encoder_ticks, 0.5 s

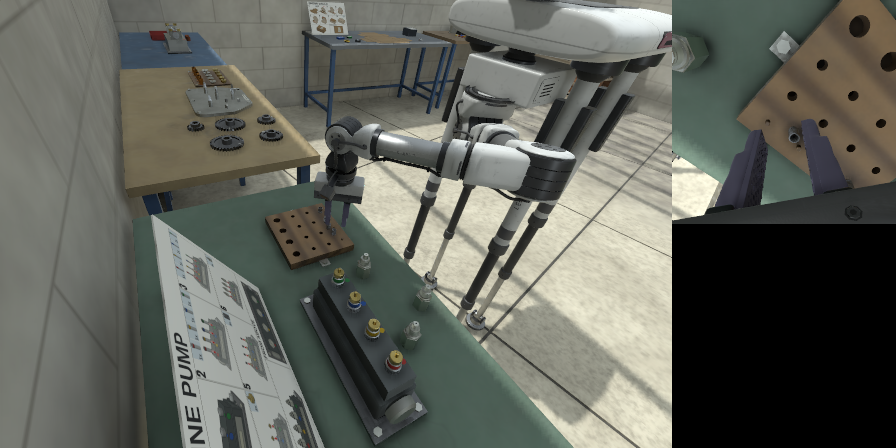R joints -53 102 89 117 79 86 69, 673 -41 97, 1 1 -100, 74 -67 0, 29. Torso joints 584. Base. Camera 1063 439 596, -49 -60 -64, -81 58 8
1439,3209,3057,3376,2949,3026,2835,29,584,0,0,2048

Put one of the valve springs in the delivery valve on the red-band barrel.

1473,3175,3128,3414,3013,2973,2710,29,584,0,0,2048
